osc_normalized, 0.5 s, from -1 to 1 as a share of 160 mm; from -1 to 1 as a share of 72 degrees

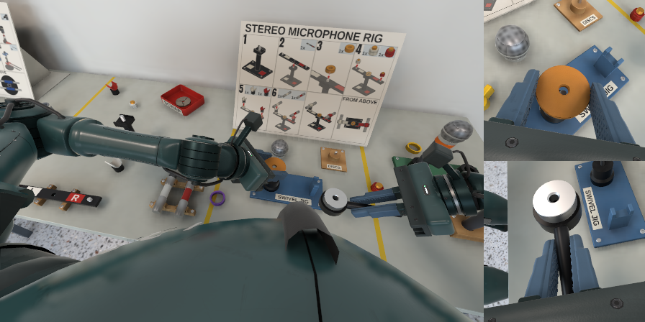R 325 -162 113, -3 75 -66, 100 4 0, 14. L 399 11 95, 53 -57 -63, -74 -68 0, 52. Base. Head 13 53. Camera 102 17 493, 59 14 -80, 23 -97 0

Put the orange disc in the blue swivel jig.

[0.000, 0.000, 0.000, 0.000, 0.000, 0.000, 1.00, -0.001, -0.005, -0.073, 0.000, 0.000, 0.000, 0.24, 0.000, 0.000, 0.000, 0.000, 0.000]
